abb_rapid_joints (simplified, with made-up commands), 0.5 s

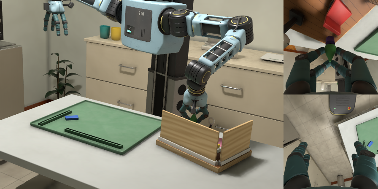R joints 119 51 -99 107 -69 98 146, 432 -196 294, 0 0 -100, 0 100 0, 112, tips 19 -66 131, 19 66 131, -19 66 131, -19 -66 131. L joints 74 106 -97 101 -73 92 -59, 218 494 74, -37 -32 -87, 64 -77 1, 21, tips 18 17 130, 19 -20 131, -19 -5 128, -19 5 128. Torso joints 706. Base. Camera 1240 1401 577, -61 -73 -31, -78 63 6
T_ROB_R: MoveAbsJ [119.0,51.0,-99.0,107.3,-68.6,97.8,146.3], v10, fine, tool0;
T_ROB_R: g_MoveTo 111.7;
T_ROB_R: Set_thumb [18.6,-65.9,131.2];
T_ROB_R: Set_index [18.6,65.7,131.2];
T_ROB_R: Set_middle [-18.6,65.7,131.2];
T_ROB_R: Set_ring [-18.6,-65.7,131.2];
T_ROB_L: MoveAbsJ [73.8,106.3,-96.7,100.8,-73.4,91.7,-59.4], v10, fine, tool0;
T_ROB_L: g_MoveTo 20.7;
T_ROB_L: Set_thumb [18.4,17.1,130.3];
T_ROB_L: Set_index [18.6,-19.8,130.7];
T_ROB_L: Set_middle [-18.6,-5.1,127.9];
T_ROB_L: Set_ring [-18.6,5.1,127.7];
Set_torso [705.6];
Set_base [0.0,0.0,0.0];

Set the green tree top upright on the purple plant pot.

T_ROB_R: MoveAbsJ [119.0,50.9,-99.0,107.2,-68.6,97.8,146.3], v10, fine, tool0;
T_ROB_L: MoveAbsJ [73.3,105.6,-97.3,100.2,-73.4,90.7,-59.7], v20, fine, tool0;
T_ROB_L: g_MoveTo 6.3;
T_ROB_L: Set_thumb [18.7,12.1,128.8];
T_ROB_L: Set_index [18.6,-12.3,127.7];
T_ROB_L: Set_middle [-18.6,0.3,125.4];
T_ROB_L: Set_ring [-18.6,0.2,125.7];
